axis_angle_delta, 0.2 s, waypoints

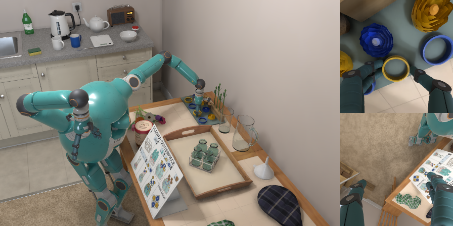R 283 -429 505, 0 0 -100, 0 100 0, 126, tips 0 -75 146, 12 74 147, -12 74 147. L 361 629 26, 0 1 -100, 30 -96 -1, 54, tips 0 36 145, 12 -35 147, -12 -36 147. Base. Camera 1044 -1218 1454, -35 72 -59, 89 46 2

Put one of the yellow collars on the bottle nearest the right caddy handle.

right position: 0.0 0.0 0.0
left position: 0.0 -0.1 0.5; rotation: -0.97 -0.19 -0.16 0.2; gripper: 3.8; thumb: 0.0 -0.9 -0.2; index: 0.0 0.7 -0.1; middle: 0.0 0.7 -0.1
